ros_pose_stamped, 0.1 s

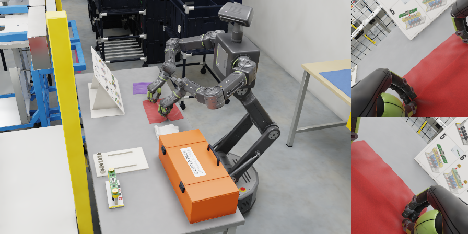R 479 -81 14, 0 1 -100, 97 23 0, 0, tips 16 43 122, 23 56 124, 6 55 124, -10 43 56, -22 41 51. L 454 110 34, 0 0 -100, -100 9 0, 0, tips 17 -44 122, 23 -58 125, 7 -57 124, -10 -43 56, -22 -42 51. Base. Camera 911 1927 1257, -23 -80 -55, -97 25 3
right_pose: {position: {x: 0.4789, y: -0.0805, z: 0.0141}, orientation: {x: -0.620, y: -0.785, z: -0.001, w: 0.003}}
right_gripper: {position: 0.0000}
right_thumb: {thumb_x: 0.0164, thumb_y: 0.0432, thumb_z: 0.1220}
right_index: {index_x: 0.0230, index_y: 0.0561, index_z: 0.1244}
right_middle: {middle_x: 0.0061, middle_y: 0.0549, middle_z: 0.1236}
right_ring: {ring_x: -0.0101, ring_y: 0.0433, ring_z: 0.0563}
right_little: {little_x: -0.0220, little_y: 0.0414, little_z: 0.0510}
left_pose: {position: {x: 0.4538, y: 0.1100, z: 0.0343}, orientation: {x: -0.674, y: 0.739, z: -0.002, w: 0.001}}
left_gripper: {position: 0.0000}
left_thumb: {thumb_x: 0.0166, thumb_y: -0.0437, thumb_z: 0.1220}
left_index: {index_x: 0.0231, index_y: -0.0585, index_z: 0.1252}
left_middle: {middle_x: 0.0066, middle_y: -0.0565, middle_z: 0.1241}
left_ring: {ring_x: -0.0103, ring_y: -0.0431, ring_z: 0.0561}
left_little: {little_x: -0.0219, little_y: -0.0415, little_z: 0.0511}
base: {forward: 0.0000, left: 0.0000, turn_left: 0.000}

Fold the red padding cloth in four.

right_pose: {position: {x: 0.4778, y: -0.0814, z: 0.0091}, orientation: {x: -0.620, y: -0.785, z: 0.003, w: 0.005}}
right_thumb: {thumb_x: 0.0176, thumb_y: 0.0571, thumb_z: 0.1160}
right_index: {index_x: 0.0214, index_y: 0.0470, index_z: 0.1215}
right_middle: {middle_x: 0.0052, middle_y: 0.0479, middle_z: 0.1206}
right_ring: {ring_x: -0.0103, ring_y: 0.0435, ring_z: 0.0560}
right_little: {little_x: -0.0217, little_y: 0.0414, little_z: 0.0508}
left_pose: {position: {x: 0.4540, y: 0.1099, z: 0.0342}, orientation: {x: -0.674, y: 0.739, z: -0.002, w: 0.001}}
left_thumb: {thumb_x: 0.0175, thumb_y: -0.0570, thumb_z: 0.1162}
left_index: {index_x: 0.0216, index_y: -0.0488, index_z: 0.1218}
left_middle: {middle_x: 0.0057, middle_y: -0.0494, middle_z: 0.1206}
left_ring: {ring_x: -0.0104, ring_y: -0.0434, ring_z: 0.0560}
left_little: {little_x: -0.0215, little_y: -0.0415, little_z: 0.0510}
